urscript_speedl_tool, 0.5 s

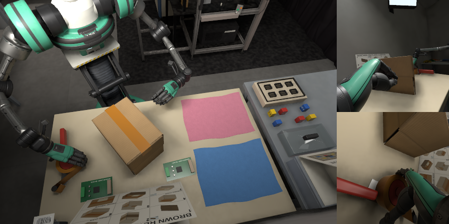R -464 875 254, -18 95 -25, 98 20 6, 96, tips 15 -27 114, 21 121 115, 4 122 116, -13 122 112, -28 118 91. L -70 790 551, -77 51 -39, 10 69 71, 0, tips 14 -42 124, 21 -52 126, 4 -50 125, -12 -51 122, -28 -53 110. Base. Camera 1711, 0 86 51, 100 0 0

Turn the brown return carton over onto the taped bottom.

speedl(in_tool([-0.015, -0.013, -0.065, -0.01, 0.02, -0.02]), a=5) # right
rq_move(0) # right
set_thumb([0.000, 0.002, 0.001]) # right
set_index([0.000, -0.003, 0.002]) # right
set_middle([0.000, -0.003, 0.002]) # right
set_ring([0.000, 0.000, 0.000]) # right
set_little([0.000, 0.000, 0.000]) # right
speedl(in_tool([0.000, 0.000, 0.000, 0.00, 0.00, 0.00]), a=5) # left
rq_move(255) # left
set_thumb([0.000, 0.000, 0.000]) # left
set_index([0.000, 0.000, 0.000]) # left
set_middle([0.000, 0.000, 0.000]) # left
set_ring([0.000, 0.000, 0.000]) # left
set_little([0.000, 0.000, 0.000]) # left
set_base([0.000, 0.000, 0.000])
